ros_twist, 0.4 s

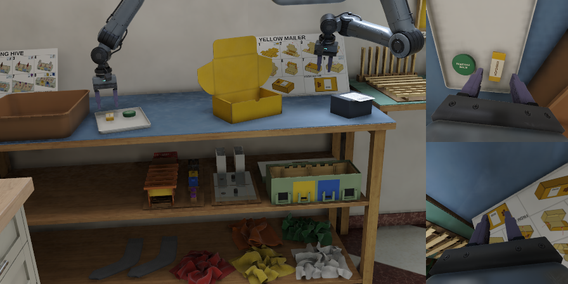R 257 -120 998, 31 -1 -95, 28 96 9, 34. L 32 812 922, 0 0 -100, -28 96 0, 60. Base. Camera -1735 262 1392, 94 6 -34, 5 -100 -5

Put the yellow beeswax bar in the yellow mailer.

right_twist: {linear: {x: 0.000, y: 0.000, z: 0.000}, angular: {x: 0.00, y: 0.00, z: 0.00}}
right_gripper: {position: 0.034}
left_twist: {linear: {x: -0.005, y: -0.002, z: -0.089}, angular: {x: 0.01, y: -0.02, z: 0.00}}
left_gripper: {position: 0.057}
cmd_vel: {linear: {x: 0.000, y: 0.000}, angular: {z: 0.000}}
